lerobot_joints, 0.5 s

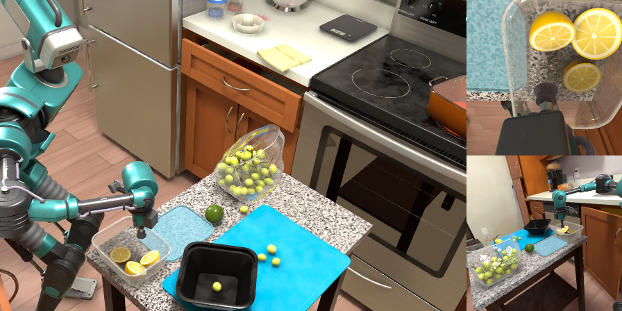R joints 129 71 -99 100 -88 87 -133, 427 -304 837, 1 0 -100, -31 -95 0, 40. Torso joints 321. Camera 696 -1186 1817, -6 79 -61, 99 13 8
{"j1.pos": 129.0, "j2.pos": 70.7, "j3.pos": -99.2, "j4.pos": 100.1, "j5.pos": -88.2, "j6.pos": 86.8, "j7.pos": -132.8, "grip.pos": 100, "t1.pos": 321.2}

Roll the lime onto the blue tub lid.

{"j1.pos": 130.4, "j2.pos": 49.7, "j3.pos": -99.2, "j4.pos": 83.2, "j5.pos": -84.4, "j6.pos": 87.8, "j7.pos": -120.2, "grip.pos": 100, "t1.pos": 320.7}
